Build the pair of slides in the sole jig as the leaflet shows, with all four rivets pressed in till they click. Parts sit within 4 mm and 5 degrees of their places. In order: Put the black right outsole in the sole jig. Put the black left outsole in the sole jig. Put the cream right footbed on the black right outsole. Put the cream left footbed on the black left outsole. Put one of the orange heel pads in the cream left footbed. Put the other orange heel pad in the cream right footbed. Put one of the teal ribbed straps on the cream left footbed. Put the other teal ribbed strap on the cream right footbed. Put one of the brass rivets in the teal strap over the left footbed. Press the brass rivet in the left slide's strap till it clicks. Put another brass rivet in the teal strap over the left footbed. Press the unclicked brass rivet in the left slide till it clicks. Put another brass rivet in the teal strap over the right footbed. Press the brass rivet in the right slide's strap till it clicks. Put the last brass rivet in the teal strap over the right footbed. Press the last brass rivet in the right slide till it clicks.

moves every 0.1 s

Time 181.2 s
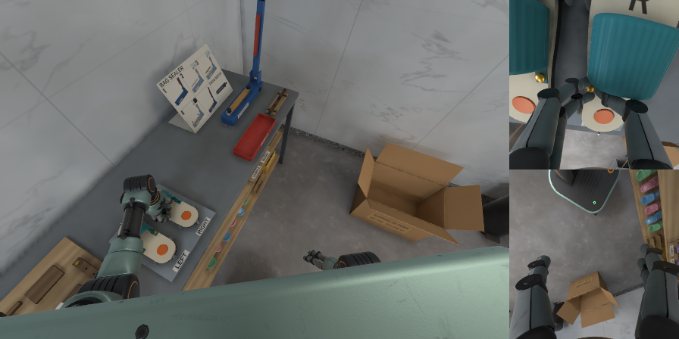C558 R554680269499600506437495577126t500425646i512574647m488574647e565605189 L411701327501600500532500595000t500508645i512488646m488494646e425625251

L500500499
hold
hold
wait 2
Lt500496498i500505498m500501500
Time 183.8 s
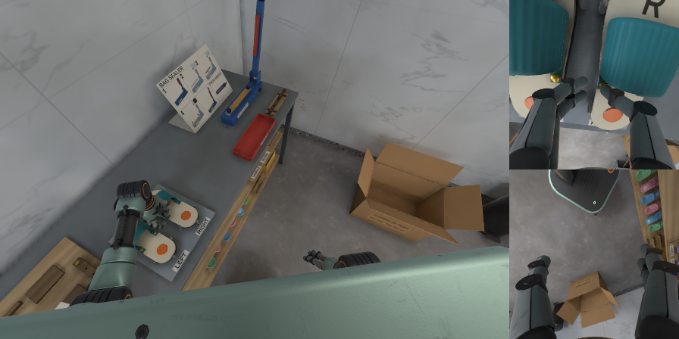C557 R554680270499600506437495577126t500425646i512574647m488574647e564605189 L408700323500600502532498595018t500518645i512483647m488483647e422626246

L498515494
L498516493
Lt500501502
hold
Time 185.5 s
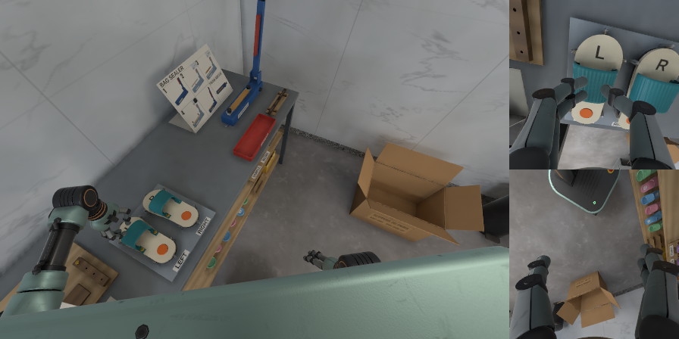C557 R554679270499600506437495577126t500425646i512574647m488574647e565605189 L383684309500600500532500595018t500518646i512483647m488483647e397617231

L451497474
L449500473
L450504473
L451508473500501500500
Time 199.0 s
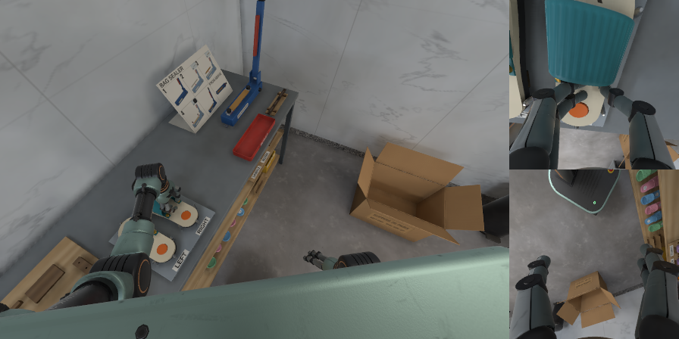C557 R554680270499600506437494577126t500425646i512574647m488574647e564605190 L416699339500600502532498595018t500518646i512483647m488483647e429622263

L501489499497500501500t500524502i500488500m500488500
L505479500499501501500t500533499i500480500m500480500
L510467498500502502500t500516498
L514460495501502504500t500502498
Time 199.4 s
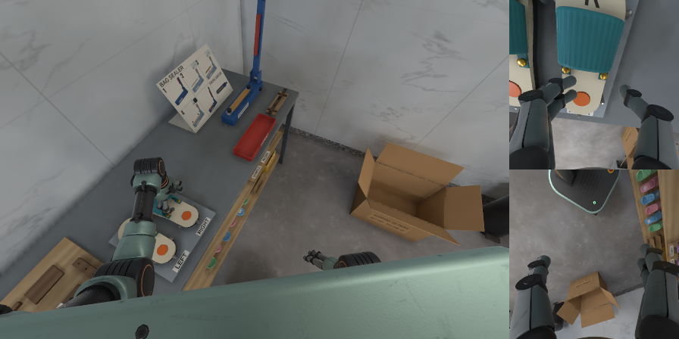C558 R554679269499600506437495577126t500425646i512574647m488574647e565605188 L419692338498600501533500594062t500546647i512466647m488467647e432623259

L516457494501502504500t500494499
L516461494501502504500t500495499
L514469495500502503500t500497499m500499500
L512479496500502503500
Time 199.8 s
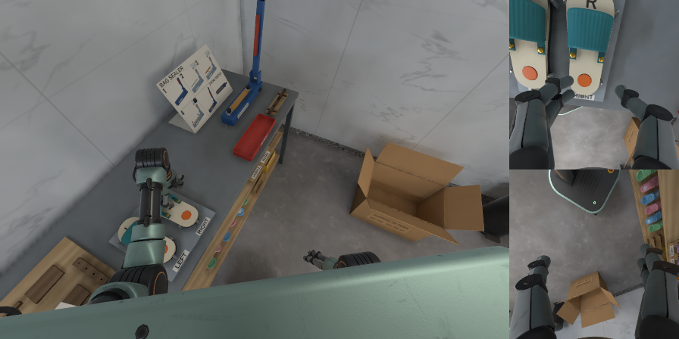C557 R554679270499600506437495577126t500425646i512574647m488574647e565605189 L425675336493600503536500593060t500540645i512463647m488463647e438625256

L507491498
hold
L500499499
hold
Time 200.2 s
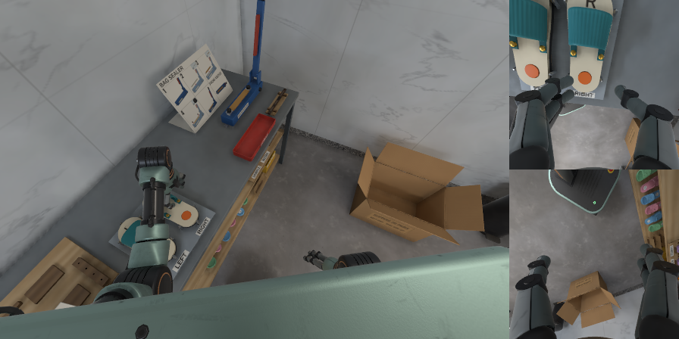C558 R554680269499600506437495577126t500425646i512574647m488574647e565605189 L426673335491600503537501593059t500539645i512463647m488463647e441625256

L500499499
hold
hold
hold
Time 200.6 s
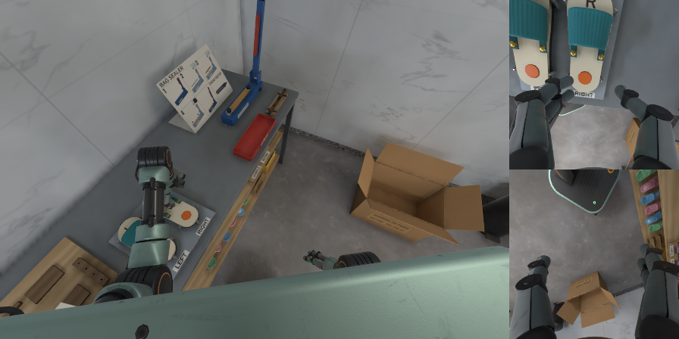C558 R554680269499600506437495577126t500425646i512574647m488574647e565605189 L426673335491600503537501593059t500539645i512463647m488462647e441625256

hold
hold
hold
hold
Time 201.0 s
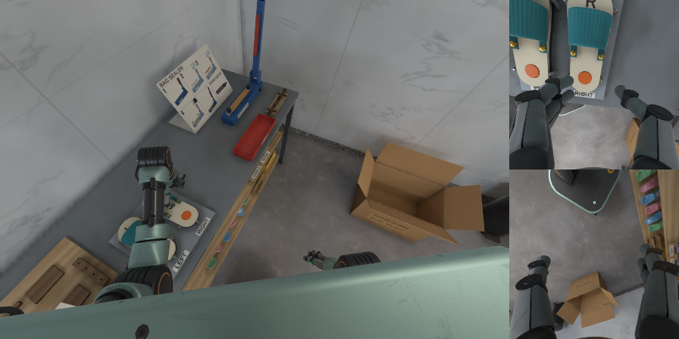C558 R554680269499600506437495577126t500425646i512574647m488574647e565605189 L426673335491600503537501593059t500539645i512463647m488462647e441625256

done
